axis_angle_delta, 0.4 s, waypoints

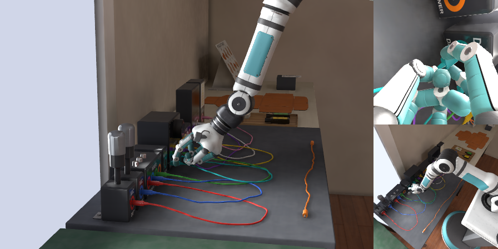R 727 109 35, 65 2 -76, 26 -95 20, 21, tips 0 13 126, 24 -8 147, 14 20 146, 15 -10 105, 22 8 81. Base. Camera 407 1730 519, 18 -96 -21, -98 -19 0

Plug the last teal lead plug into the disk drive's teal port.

position: 2.0 0.0 0.2; rotation: 0.00 -1.00 0.06 2.9; gripper: 2.7; thumb: 0.0 1.4 -2.4; index: -0.8 1.7 -0.6; middle: 0.3 -1.9 -0.7; ring: -0.3 -0.7 -1.2; little: -0.2 -0.1 1.2
base: 0.0 0.0 0.0
